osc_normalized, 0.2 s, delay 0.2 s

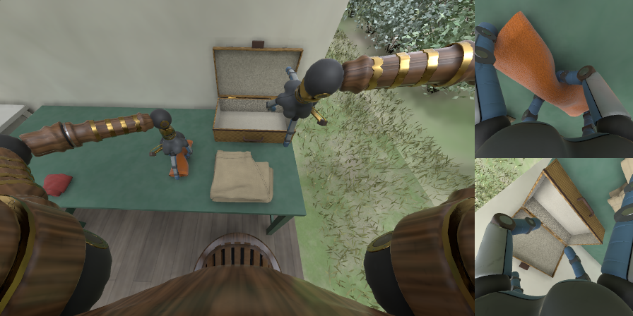R 635 -195 1125, 61 0 -79, 1 100 0, 77, tips 0 -48 179, 146 0 158, 0 49 179, -146 0 157. L 600 316 818, 0 0 -100, -5 100 0, 18, tips 0 18 176, 127 0 170, 0 -20 175, -127 0 171. Base. Head 0 56. Camera 107 1 1551, 55 0 -83, 1 -100 0

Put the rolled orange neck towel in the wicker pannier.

[-0.221, -0.059, -0.096, -0.001, 0.179, 0.002, 0.21, 0.000, 0.000, 0.000, 0.000, 0.000, 0.000, 0.000, 0.000, 0.000, 0.000, 0.000, 0.000, 0.000, 0.000, 0.000, 0.000, 0.000, 0.000, 0.82, 0.000, 0.009, 0.008, -0.018, 0.000, 0.006, 0.000, -0.015, 0.009, 0.000, 0.000, 0.002, 0.000, 0.000, 0.000, 0.000, 0.000]
